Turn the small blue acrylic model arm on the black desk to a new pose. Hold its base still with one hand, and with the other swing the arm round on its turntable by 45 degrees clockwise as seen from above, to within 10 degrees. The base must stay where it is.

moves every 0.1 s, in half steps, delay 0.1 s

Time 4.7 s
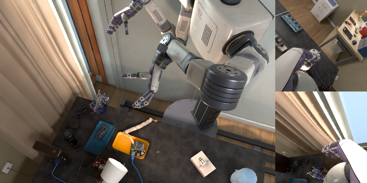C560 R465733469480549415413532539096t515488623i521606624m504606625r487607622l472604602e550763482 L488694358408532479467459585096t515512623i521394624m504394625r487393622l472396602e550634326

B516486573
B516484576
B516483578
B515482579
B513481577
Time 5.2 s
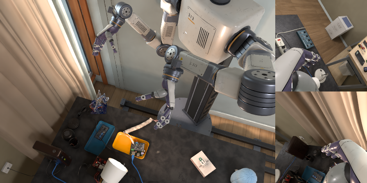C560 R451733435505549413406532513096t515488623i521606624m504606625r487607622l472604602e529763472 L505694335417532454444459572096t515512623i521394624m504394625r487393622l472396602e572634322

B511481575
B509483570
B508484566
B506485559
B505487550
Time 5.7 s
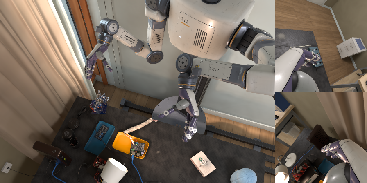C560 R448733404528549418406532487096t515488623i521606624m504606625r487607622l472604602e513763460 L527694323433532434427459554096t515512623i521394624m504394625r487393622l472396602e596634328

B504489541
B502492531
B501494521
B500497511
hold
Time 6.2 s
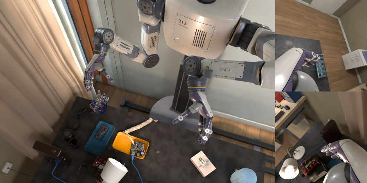C560 R450733391538549422408532475096t515488623i521606624m504606625r487607622l472604602e507763454 L538694320442532426420459545096t515512623i521394624m504394625r487393622l472396602e607634335

hold
hold
hold
hold
hold
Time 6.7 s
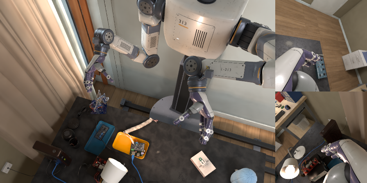C560 R450733390538549422408532475096t515488623i521606624m504606625r487607622l472604602e507763453 L538694319442532425420459544096t515512623i521394624m504394625r487393622l472396602e608634335

Rm500498500
Ri498500500m500481499r500489501l500498501
Ri496500500m500456485r500458494l502476507
Ri495500500m502445462r502436467l506446496
Rm502458456r503449447l507439468
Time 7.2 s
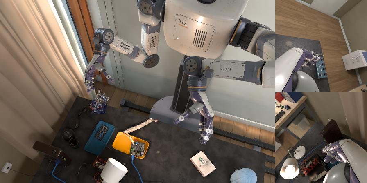C560 R450733390538549422408532475086t515488623i518605624m504573618r487578620l473590608e507763453 L538694320442532425420459544096t515512623i521394624m504394625r487393622l472396602e608634335

Ri498500500m502482468r502476456l504462454
Rl502488463
Rm500499494l500500483
Rm500500496r500501495l501500494 Lt500499500i500501500m500501500r500501500l500501500
R505514493501496506500r500500498e504502527 Lt500489501i500512501m500512500r500512500l500509505
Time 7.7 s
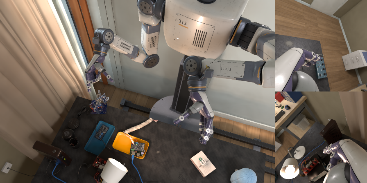C560 R450733391538549422408532475072t515488623i516605624m506544577r490539570l478539561e507763453 L538694320442532425420459544096t515512623i521394624m504394625r487393622l472396602e608634335

R511536483503488514500r500500498e505504567 Li500513501l500508504
R519554479504480519500r500500499e505502593 Lt500485501i500513501m500512500r500512500
R525566478503476524500e502496603 Lt500487500i500512500m500512500r500512500l501510504
R527572478504476527500e498490605 Lt500496500i500502500m500501500r500507500l500505502
R529576479503476528500e491484603 Lt500485500i500508500m500505500r500507500l500506501
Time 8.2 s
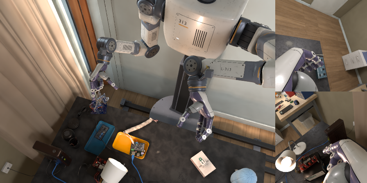C560 R454746386541558430409518462072t515488623i516605624m506544575r490540567l479539559e507763471 L538694320442532425420459544066t515494624i521414626m504411625r488411622l473410609e608634335

R530576484501476527500e479476602 Lt500496500i500501500m500501500
R533578491501478527500e471470596 Lt501483499i500509500m500507500
R534580496500478529500e486472578 Lt500503500i500500499m500504500
R535582502499478530500
R538584509499478530500 Li500497500
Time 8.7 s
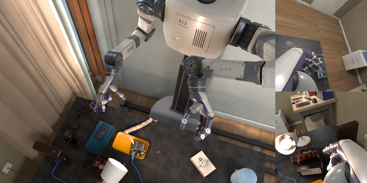C560 R463767383538570440418495443072t515488623i516605624m506544575r490540567l479539559e502757496 L538694320442532425420459544051t515484624i521419625m504416625r488416622l473414609e608634335

R541584514499478530500
R541584521499480530500
R541588528499482530500
R542586534499484530500
R545586540499484530500
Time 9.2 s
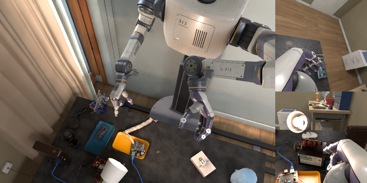C560 R474791389527579445435473429072t515488623i516606624m506544575r490540567l479539559e503751509 L538694320442532425420459544058t515489625i521416626m504416625r488416622l473414609e608634335

R546584546497484529500
R544582549498486528500
R543578554498488525500
R544578559496490527500
R543574561496492527500
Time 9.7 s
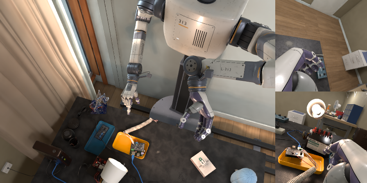C560 R485814402512584446454457422072t515488623i516606624m506544575r490540567l479539559e501745517 L538694320442532425420459544058t515489625i521416626m504416625r488416622l473414609e608634335

R542570563498492525500
R544570566499492523500
R543570568499494523500
R539566567500496522500
R537560566500498522500
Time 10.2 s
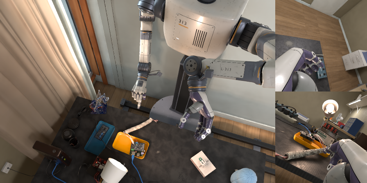C560 R497833420496583445471446421072t515488623i516606624m506544575r490540567l479539559e506744518 L538694320442532425420459544058t515489625i521416626m504416625r488416622l473414609e608634335

R533550559499498519500
R528540548500498514500
R517526531
R505512513501500503500
hold
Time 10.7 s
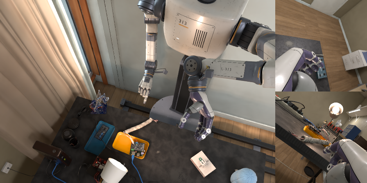C560 R503844433486582444479442421072t515488623i516606624m506544575r490540567l479539559e513746515 L538694320442532425420459544058t515489625i521416626m504416625r488416622l473414609e608634335

hold
hold
L500502500
L496508502503500502500
L492518504508500503500
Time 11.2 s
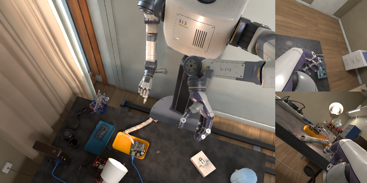C560 R503844433486582444479443421072t515488623i516606624m506544575r490540567l479539559e513746515 L538694320442532425420459544058t515489625i521416626m504416625r488416622l473414609e607634335

L488530507514502505500
L482544509520502506500e492518490
L477556516525502510500e489522488
L473566525531502511500e486530485
L470574530536500515500e486538481
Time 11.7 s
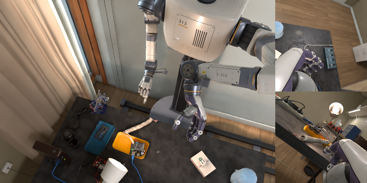C560 R503844433486582444479443421072t515488623i516606624m506544575r490540567l479539559e513746515 L534706323438541433424447537058t515489625i521416626m504416625r488416622l473414609e605638332

L467584538542500516500e486542481
L465590548546498517500e485550480
L461594561553494519500e483558479
L458596573559492521500e482566480
L457596584563488521500e485572480
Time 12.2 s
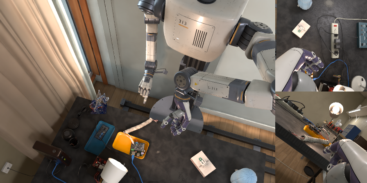C560 R503844433486582444479443421072t515488623i516606624m506544575r490540567l479539559e513746515 L523731337433556451434425506058t515489625i521416626m504416625r488416622l473414609e600651327

L456590593567484522500e488576482
L455584602572480522500e487580487
L451576612576474523500e487590491
L450564616580470521500e489594495
L447552617584466519500e492602502
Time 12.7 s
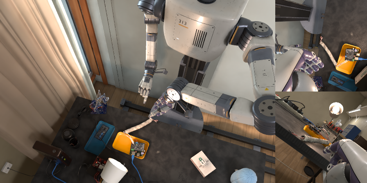C560 R503844433486582444479443421072t515488623i516606624m506544575r490540567l479539559e513746515 L511754366427565478455430444058t515489625i521416626m504416625r488416622l473414609e595672323

L445538610584460519500e497606508
L445528603586454515500e500606514
L444518593590450513500e504610522
L443510577591446511500e509612530
L443506558590444510500e513610538
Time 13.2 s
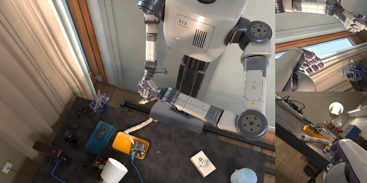C560 R503844433486582444479443421072t515488623i516606624m506544575r490540567l479539559e513746515 L495762394423564499497495400058t515489625i521416626m504416625r488416622l473414609e593700326

L447510539588440506500e513608545
L452514521587436504500e521606555
L461520507587434504500e524606565
L470522499587434504500e524600572
L476518496583438503500e520592577
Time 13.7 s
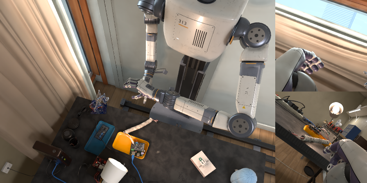C560 R503844433486582444479443421072t515488623i516606624m506544575r490540567l479539559e513746515 L482766401420559504546567442058t515489625i521416626m504416625r488416622l473414609e597728339

L482514495580440504500e517584582
L490514493579440505500e516578591
L500516490578438507500e515570595
L509522487573438506500e514562597
L518530484569438506500e515556599
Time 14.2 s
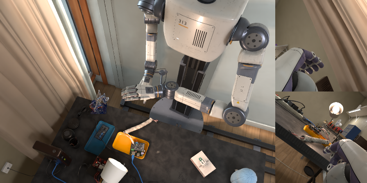C560 R503844433486582444479443421072t515488623i516606624m506544575r490540567l479539559e513746515 L479770399416554500552580531058t515489625i521416626m504416625r488416622l473414609e602750361

L530536484565438503500e516546601
L542542488563438504500e517536599
L549548492555440501500e516528593
L557554498552442499500e516522593
L563552504547444495500e516516586
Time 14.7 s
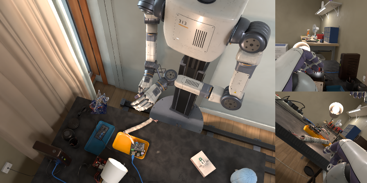C560 R503844433486582444479443421072t515488623i516606624m506544575r490540567l479539559e513746515 L490782395419556485514544589058t515489625i521416626m504416625r488416622l473414609e607761387

L565552511541448494500e515510581
L566548516534452492500e513506574
L566544521530454491500e512502568
L562538523527458492500e509498562
L556534524523464491500e509496554
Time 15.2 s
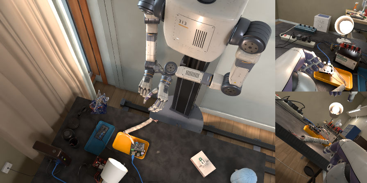C560 R503844433486582444479443421072t515488623i516606624m506544575r490540567l479539559e513746515 L508795398432568472472512595058t515489625i521416626m504416625r488416622l473414609e611764408

L550528522518470491500e507496546
L543522522514476493500e506496538
L534516518512480493500e504496529
L525512512509486494500
L516508508505490496500
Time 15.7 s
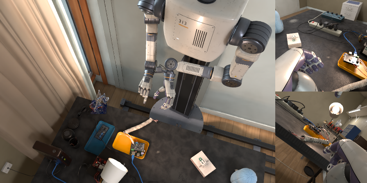C560 R503844433486582444479443421072t515488623i516606624m506544575r490540567l479539559e513746515 L521802404444577468450500587058t515489625i521416626m504416625r488416622l473414609e614763419

hold
hold
hold
B501497500
B502489500
B504478500
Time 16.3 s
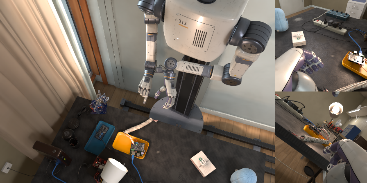C560 R503844433485582444479443421072t515488623i516606624m506544575r490540567l479539559e513746515 L522803404446578467448500585058t515489625i521416626m504416625r488416622l473414609e613762421

R496502502 B507466500
B508457500
B509449499
B511442499
B512438500
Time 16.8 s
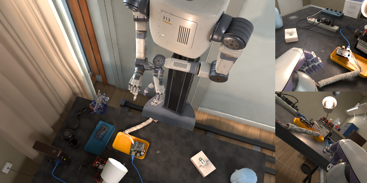C560 R484844440485582445479443421072t515488623i516606624m506544575r490540567l479539559e495746522 L503803411446578467448500585058t515489625i521416626m504416625r488416622l473414609e595762428

B512437500
B512437500
B512438500
B511441500
B510447500
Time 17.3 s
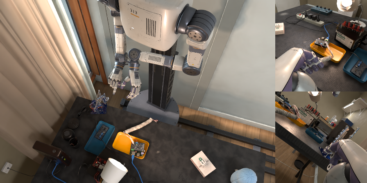C560 R451844451486582444479443421072t515488623i516606624m506544575r490540567l479539559e461746533 L470803423446578467448500585058t515489625i521416626m504416625r488416622l473414609e562762439

B509454500
B507464500
B505473499
B503484499
hold
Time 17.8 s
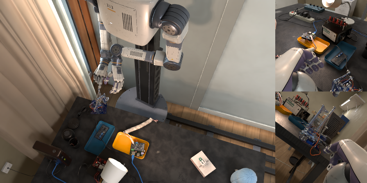C560 R428844459486582444479443421072t515488623i516606624m506544575r490540567l479539559e439746541 L447803431447578467448500585058t515489625i521416626m504416625r488416622l473414609e539762447

hold
R500500478500496500500 L497512493t500498500i500502500m500503500r500502500l500503500 B500500500
R494502459500494500500 L488524489t500495500i500505500m500505500r500505500l500505500
R485504451500492500500 L479530488500502500500m500505500r500505500
R484506448500490500500 L477530487i500502500m500501500
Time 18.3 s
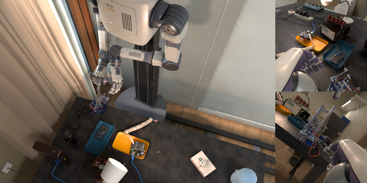C560 R427844455487582444481442420072t515488623i516606624m506544575r490540567l479539559e436748540 L446805430446578467448500585054t515488625i521418626m504419625r488418622l473417609e537763447

R489506449500490500500 L481530485t501486498i500507499m500504499l500501500
R493506449502490501500 L483530486t500495499i500503499m500502499
R496512456 L485528487t500502500i501500500m500501500
R499516463500498500500 L484524492i500497501
R501518474 L486520493
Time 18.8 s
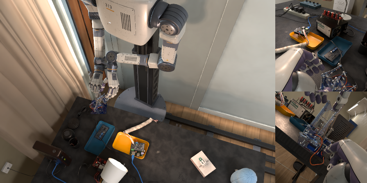C560 R424846442491582444488443419072t515488623i516606624m506544575r490540567l479539559e431753532 L440813426446578468449500586041t515479624i521424625m504423625r488421622l473419609e531763446

R501518481 L488516492e486502488
R502518489 L492514494e487502484
R502516494 L493512495e487502484
R501514498 L493510495e487500484
R500510500 L492508497e490500483
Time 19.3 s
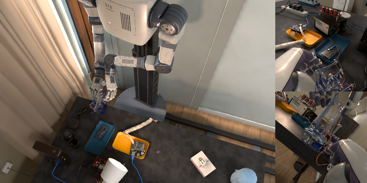C560 R424851437491582443488443419072t515488623i515606624m506544575r490540567l479539559e431756525 L437818424446578468449500586047t515484624i521422626m504422625r488421622l473419609e527763443

hold
hold
Ri500497501
Ri500496501
Lt500494500i500507500m500506500r500506500l500506500
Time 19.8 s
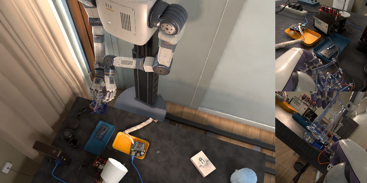C560 R424852437491581443488442419073t515488623i515608623m506544575r490540567l479539559e431757524 L436819424446578468449500586047t515484624i521422626m504422625r488421622l473419609e525763441

Ri500495502 Lt500488500i500513500m500512500r500512500l500512500
Lt500488500m500512500r500512500l500512500
Lt500497499i500501499m500499499r500506500l500505500
Ri500494502 Lt500494498i500499499m500499499
Lt501489497i500501498m500500498
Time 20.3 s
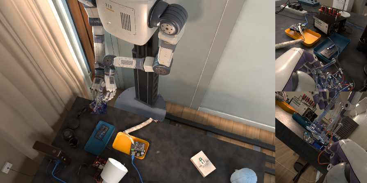C560 R424852437491581443488442420073t515488623i515607623m506544575r490540567l479539559e431757524 L436819424446578468449500586034t515478625i521431626m504428625r488433622l472431609e526763441

Ri500494502 Lt500494499i500501500
Lt501494499i500504499m500504499r500502500l500502500
hold
Ri501493502
Lm500504499
L501500498500502500500
L502500497500508500500
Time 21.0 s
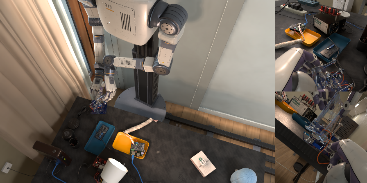C560 R424852437491581442488442420073t515488623i515606623m506544575r490540567l479539559e431757524 L436819424446578468449500586032t515477624i521431625m504428625r488434622l472432609e525763441

Ri500493502 L505498493500514500500
L508498488500522500500
L508500484500528500500
Ri500491503 L510500482500532500500t501492499
Ri500490503 L510500482499536502500t501491498i499503500e546496439
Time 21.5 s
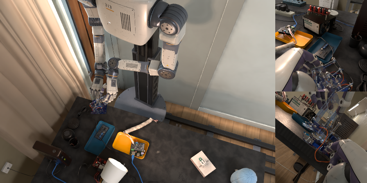C560 R424852437491581442488442420072t515488623i515606623m506544575r490540567l479539559e431757524 L437819422441578479466500594032t515477624i521432625m504428625r488434622l472432609e532764435

Ri501488503 L509500480499538502500t501489498m500504499e543492433
Ri501488503 L507500476500540500500
Ri501487503 L506500477500538500500i500505499m501505499l500501500
Ri500487503 L504498481500536500500
L502498479500536500500
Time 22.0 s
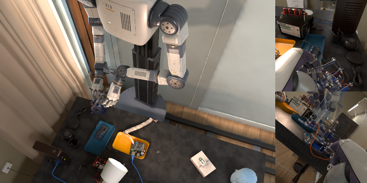C560 R424852437491581442488441420071t515488623i515604624m506544575r490540567l479539559e431757524 L439819418437578500501500600031t515476624i521432625m504428625r488434622l472433609e543761418

L500498478500534500500
L500498483500528500500
Ri501487503 L499498487502520501500
L500498493502510501500
R499508504 L499498497500504500500
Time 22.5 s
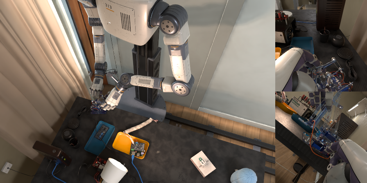C560 R424852436491581442488441420071t515488623i515604624m506544575r490540567l479539559e431757524 L439819414439577516526500597031t515477624i521432625m504428625r488434622l472433609e548757405

Lt501491498i499503499
Lt500493499i499502500m500504499
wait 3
Lt500495499i500502499m500502499
L503498499t500499500i500501500m500501500
Lt500502500i500498500m500498500r500498500l500498500
Ri500487503 L504496498t500504500i500496500m500496500r500496500l500496500
R501502506 L507492497t500508500i500490500m500492500r500489500l500488500
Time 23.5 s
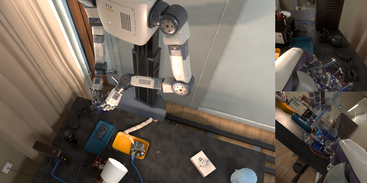C560 R424852436491581442488441420071t515488623i516604624m506544575r490540567l479539559e431757524 L439819414439578517527500596035t515479625i521430626m504427625r488433622l472432609e549756404

R501496506 L509490497t500519500i500477499m500482500r500482501l500479500
R500492510 L514480497t500519500i500477499m500483500r500477500l500480499
R501488520 L522470496i500486500r500483499l501487498
R500480536 L532460493i500497500l500493498e535480478
R500472546i500505499 L538452490
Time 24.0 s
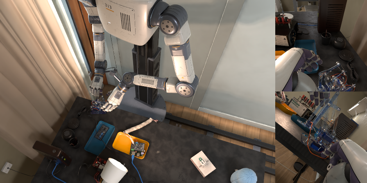C560 R424849439491582443488442419065t515488623i516592627m506544575r490540567l479539559e431755528 L443813413439578517526500596078t515499625i521405625m504407625r487408622l472408608e553755402

R501470556i500512498 L542446488r500499500l500498499
R500472560i500513497 L542446488
R500476553 L538450490
R501480542 L530460491t500499500
R500488524 L516478494
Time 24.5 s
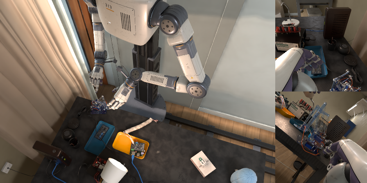C560 R425842454491582443488443419072t515488623i516605624m506544575r490540567l479539559e430747541 L454799410439578517526500596078t515500624i521407625m504407625r487406621l473408608e565747397

hold
hold
hold
hold
L502500501
hold
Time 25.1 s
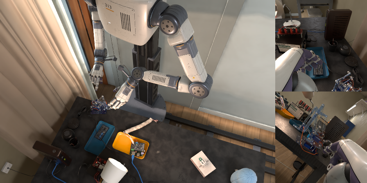C560 R425841456491582443488443419072t515488623i516605624m506544575r490540567l479539559e430745543 L455798409439578517527500596077t515499624i521407625m504407625r487406621l473408608e567746396

hold
hold
hold
hold
hold
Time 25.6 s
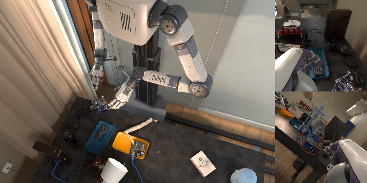C560 R425841456491582443488443419072t515488623i516605624m506544575r490540567l479539559e430745543 L455798409439578517527500596077t515499624i521407625m504407625r487406621l473408608e567745396

hold
hold
hold
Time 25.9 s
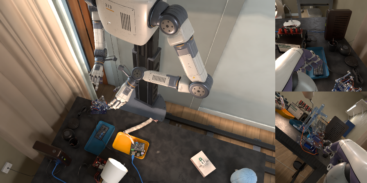C560 R425841456491582443488443419072t515488623i516605624m506544575r490540567l479539559e430745543 L455798409439578517527500596077t515499624i521407625m504407625r487406621l473408608e567745396

hold
hold
hold
hold
hold
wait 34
done
